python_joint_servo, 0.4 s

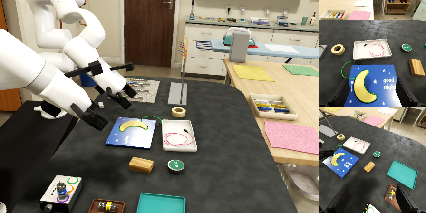R joints 22 -64 -21 161 -7 38 -17, 400 -298 1082, 64 30 -71, 42 -91 0, 89. L joints -95 9 142 133 -73 34 95, 465 -10 994, 73 -10 -67, -14 -99 0, 89. Camera 526 -903 1412, 5 89 -44, 100 -3 5
right.servo_j([0.375, -1.124, -0.374, 2.808, -0.130, 0.668, -0.295])
right.gripper.move(0.089)
left.servo_j([-1.651, 0.159, 2.479, 2.328, -1.274, 0.597, 1.657])
left.gripper.move(0.089)

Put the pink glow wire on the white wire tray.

finish()
